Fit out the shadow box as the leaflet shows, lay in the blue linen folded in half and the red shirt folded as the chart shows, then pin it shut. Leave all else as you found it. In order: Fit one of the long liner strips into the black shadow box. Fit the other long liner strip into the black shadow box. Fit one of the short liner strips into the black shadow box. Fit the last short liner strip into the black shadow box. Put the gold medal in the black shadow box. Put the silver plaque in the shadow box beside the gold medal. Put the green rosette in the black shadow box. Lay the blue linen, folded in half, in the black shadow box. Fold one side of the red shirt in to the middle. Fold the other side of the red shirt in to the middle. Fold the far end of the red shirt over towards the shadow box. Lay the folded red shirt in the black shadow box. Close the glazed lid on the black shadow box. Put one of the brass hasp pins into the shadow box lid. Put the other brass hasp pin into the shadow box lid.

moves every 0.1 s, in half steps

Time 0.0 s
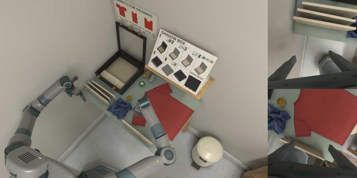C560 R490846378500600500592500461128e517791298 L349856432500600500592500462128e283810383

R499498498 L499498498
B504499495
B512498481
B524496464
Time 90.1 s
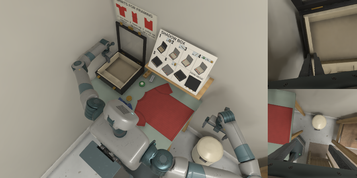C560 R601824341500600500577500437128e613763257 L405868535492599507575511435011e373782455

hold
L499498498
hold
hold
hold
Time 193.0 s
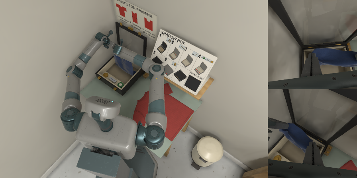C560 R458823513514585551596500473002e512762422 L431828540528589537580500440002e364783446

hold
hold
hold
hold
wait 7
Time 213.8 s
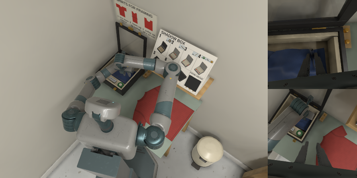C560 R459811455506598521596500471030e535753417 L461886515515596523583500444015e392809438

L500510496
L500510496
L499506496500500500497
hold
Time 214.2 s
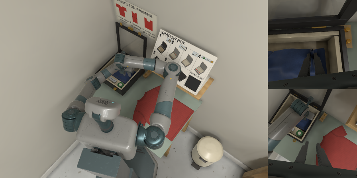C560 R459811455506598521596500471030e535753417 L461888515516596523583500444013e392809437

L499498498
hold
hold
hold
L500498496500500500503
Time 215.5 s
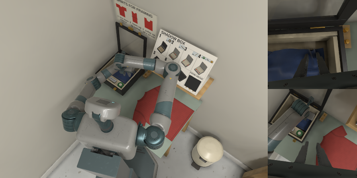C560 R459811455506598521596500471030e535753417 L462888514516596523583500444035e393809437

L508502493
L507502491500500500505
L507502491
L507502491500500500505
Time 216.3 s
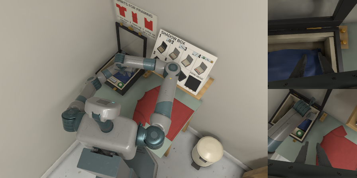C560 R459811455506598521596500471030e535753417 L464888513516596523583500444044e394810437

hold
L494474500
L483454506503502501490
L465448520507500497490
L449458528511500494495
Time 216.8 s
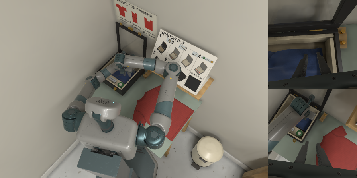C560 R459811455506598521596500471030e535753417 L462882514516596524583500444034e390808438

L434468536512500493500
L431472537514500491493
L431476539514500491500
L431478539514500491493
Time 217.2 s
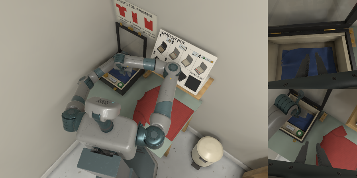C560 R459811455506598521596500471030e535753417 L450878521521593531583500444022e377809438

L433484543514500491500
L434492546514500492494
L435502548512498493500
L437508549512498493500e478496498
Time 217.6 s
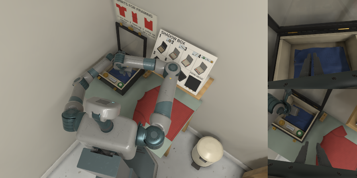C560 R459811455506598521596500471030e535753417 L438876529525589539583501444008e368809436

L438510551512498493500
L440512551512498493491
L446522544511498494500
L457534533507498495500
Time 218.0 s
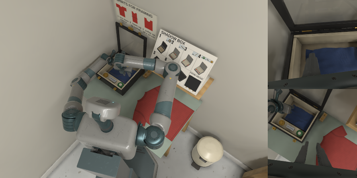C560 R458811455506598521596500471030e535753417 L427879539529585544584500445000e365809436

L474528521
hold
hold
hold
hold
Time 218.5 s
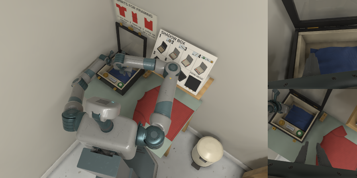C560 R459811455506598521596500471030e535753417 L424883542530584546584500446000e367810435

hold
hold
L500502496
L500504494
L500508494
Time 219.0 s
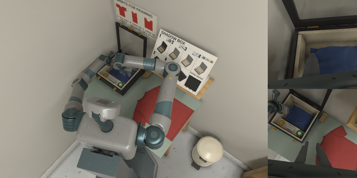C560 R459811455506598521596500471030e535753417 L424884541529584546584500446000e367810435

L500508494502500499500
L500508496
L500508496
L500508496
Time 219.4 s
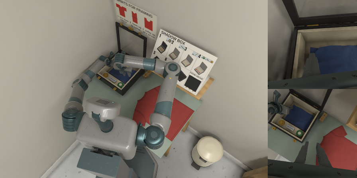C560 R458811455506598521596500471030e535753417 L424886541530583546584500446000e367811435

L502510495
L502510495
L502510495
L501496497
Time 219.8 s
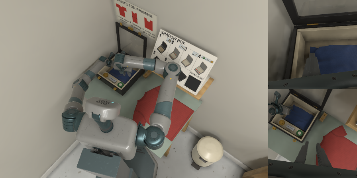C560 R459811455506598521596500471030e535753417 L424887541530583547584500446000e367811434

hold
L501496497
hold
hold
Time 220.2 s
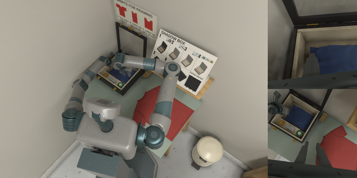C560 R459811455506598521596500471030e535753417 L424887541530583546584500446000e367811434

hold
L504498499
L508498503
L511498507
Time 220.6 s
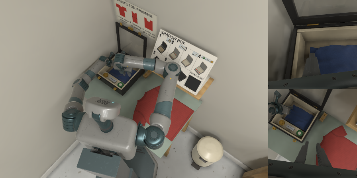C560 R458811455506598521596500471030e535753417 L424887542530583546584500446000e368811435

L512498510
L512500510
L512500510
L512498510
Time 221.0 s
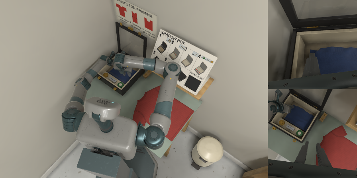C560 R459811455506598521596500471030e535753417 L426887544530583546584500446000e372810436

L512500510
L509500507
hold
L504498499
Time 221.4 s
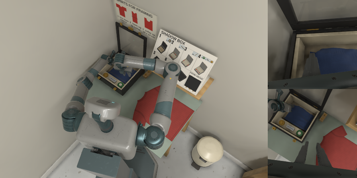C560 R459811455506598521596500471030e535753417 L427887546530583546584500446000e376809437

hold
hold
L502500499
L504500500
L505498502498500501500
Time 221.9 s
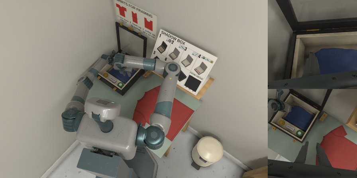C560 R458811455506598521596500471030e535753417 L428887546530583546584500446000e377809438

L506498504
L508500505
L508500505
L505498502
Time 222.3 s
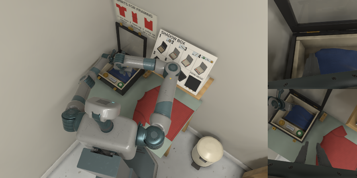C560 R459811455506598521596500471030e535753417 L429887548530584545584500446000e381807439

L504498499
hold
hold
hold
L501466491
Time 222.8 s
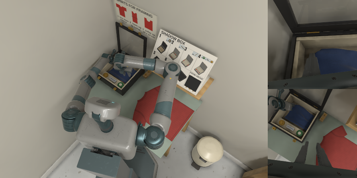C560 R459811455506598521596500471030e535753417 L429887548530584545584500446000e382806439

L503438484502498499510
L501418470499498503508
L499420453495496504511
L501424440491496505500
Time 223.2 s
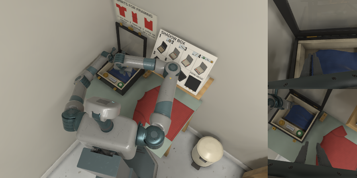C560 R458811455506598521596500471030e535753417 L429876544528585545585501447006e371806438

L501428435489494506511
L502430433488494507500
L503430435487494505505
L502430433487494505500
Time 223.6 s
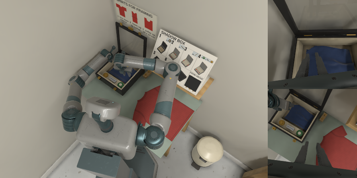C560 R459811455506598521596500471030e535753417 L429863533523588541587501450022e361804437

L502430433487496505506e475470507
L499434430488494507500
L494436427488494507507
L488444423486494508500
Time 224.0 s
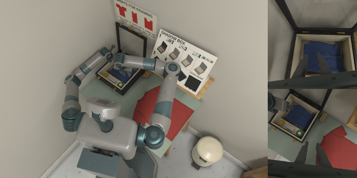C560 R459811455506598521596500471030e535753417 L428852522518592536588501453035e356799438

L485448420485494506507
L480450418485494506500
L479450416485492506507
L479452416483492506500
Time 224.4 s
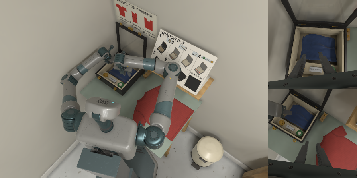C560 R458811455506598521596500471030e535753417 L425844508514595529590500457049e350797437

L479452416483492506507
L479452416483494506500
L478454420485494506500
L487468443489496504500
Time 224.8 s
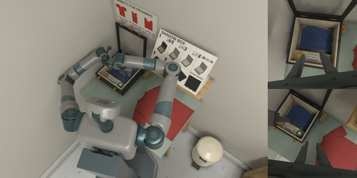C560 R459811455506598521596500471030e535753417 L421836494509597521592500461056e345794436

hold
L499494487
hold
hold
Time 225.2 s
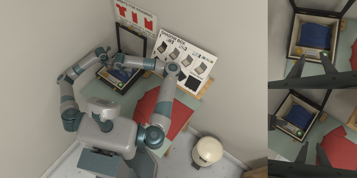C560 R459811455506598521596500471030e535753417 L420834490508598519592500462056e345793436

L501498497
hold
B498499496
B491498485
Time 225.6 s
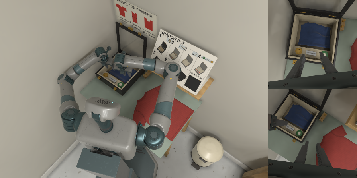C560 R460811455507598521595500470030e536753417 L421834490508598518592500461056e345793436

B481496469
B471495454
B464494442
B460493434
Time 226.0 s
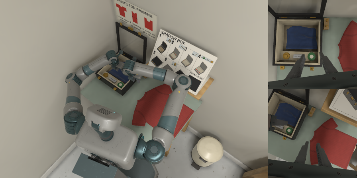C560 R480811437510598520590500456030e547753392 L447834477511598517585500448056e361793436

B458492431
B458493432
B462494438
B468495447
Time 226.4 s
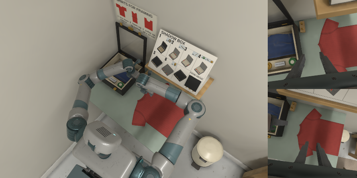C560 R501811409513598518580500440030e559753352 L476834455514598515574500432056e385793432

B476495460
B486497475
hold
L500502504500500500500
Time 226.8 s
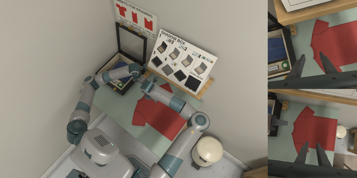C560 R507811400514598517576500435030e561754334 L485834448514598514569500428056e395793429

hold
L499496496
hold
hold
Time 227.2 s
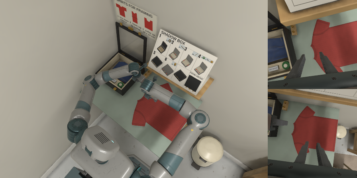C560 R506811401514598517576500435030e561753335 L485834448514598514569500428056e395793429

hold
hold
hold
hold
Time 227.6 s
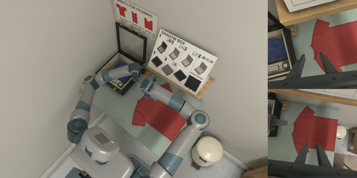C560 R506811401514598517576500435030e561753335 L485834448514598514569500428056e395793429

hold
hold
R530530495507500495505 L515518494508498493500
R561562496513500489510 L529538493516498485500
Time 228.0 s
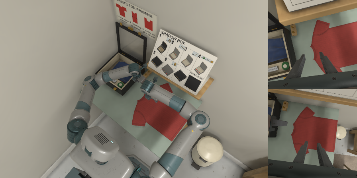C560 R509814401516597518576500435040e562754335 L486836448516597516570500428056e395794429

R583586494518498485500 L541556489520496480500
R590590494520498484506 L544556487522496479500
R589590492520498484500 L543558488524496478500
R587590493520500484505 L541558489524496478500
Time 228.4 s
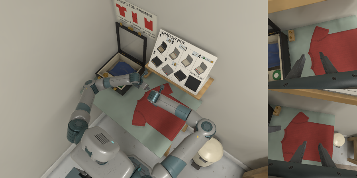C560 R524830400525592529577500436051e570763326 L494846447528591529572501430056e392802425

R585590493520500484500 L541558491523496476500
R586588495520498484504 L544556492523496476500
R585584498518498485500 L548556497520496480500
R584578502518498487500 L553554504517498483500
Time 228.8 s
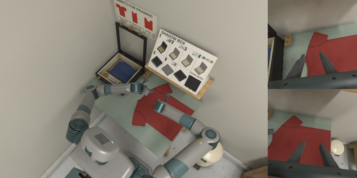C560 R539845400533586539577500436055e577772316 L501857446538583541574500432056e391812419

R582570507515500488500 L558548517515496488500
R580564513514500491500 L564544527512496491500
R577558518512500491500 L568542532508496493500
R577558518510500492500 L569542536507498495500e564514489
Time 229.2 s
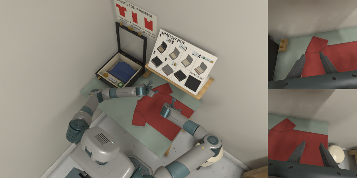C560 R554857402538581546577500436055e580780309 L513865451542578547575500434056e399819415

R575556518510500492500 L568540538507498495500e568510487
R575556518510500492500 L568538538507496495500e570508486
R574554519510500492500 L566538539506496493500
R571554518510500492500 L565538537506496493500
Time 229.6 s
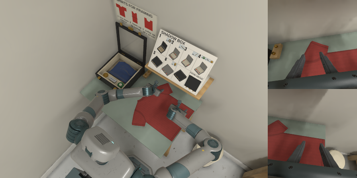C560 R567867406542576550577500436055e581785305 L525873458543575551576500435056e410821413

R565550520509500495500 L562536540
R559550520507500495500 L558532540
R551546521 L552528542
R542546520 L547528544502500499500
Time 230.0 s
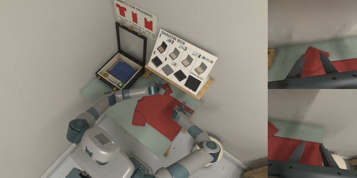C560 R577877410543573552577500436055e580791304 L536879465543574552577500436056e422821410

R540542521 L545526545
R535540519 L540524543
R524526512 L527514531
hold
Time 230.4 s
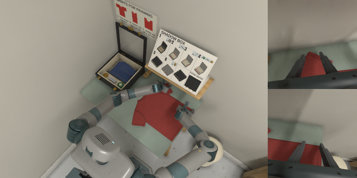C560 R583883413543573552577500436055e577794305 L542883472544573552577500436056e433819407

hold
R497496499
hold
hold
L499498498
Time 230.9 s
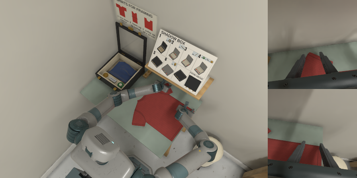C560 R583883413543573552577500436055e577794305 L542883472544573552577500436056e434818407

R498500501
R498500501
hold
hold
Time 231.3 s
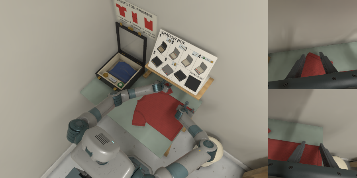C560 R583884413543573552577500436055e577795306 L542883472544573552577500436056e434818407

R499506498 L497506497
R499512496 L497514497
R497518497 L497520497
R497518497 L497518497
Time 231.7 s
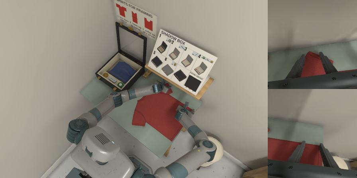C560 R583886413543573552577500436055e576796306 L542886472544573552577500436056e435819406

R497514497 L497512497
hold
hold
R499496498
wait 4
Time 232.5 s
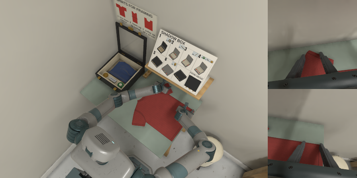C560 R583887413543573552577500436055e576797306 L542887472544573552577500436056e435820405

R499496498
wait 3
L499500498
R497500499 L499502498
R497502499 L499502498
L497504499500498500497
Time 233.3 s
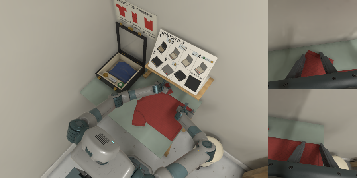C560 R583888413543573552577500436055e576797306 L542888472544573552577500436056e435820405

R497500499500500500494 L497504499500498500491
R496500501 L497506499
R493500503500500500492 L497506497500500500495
R491502504
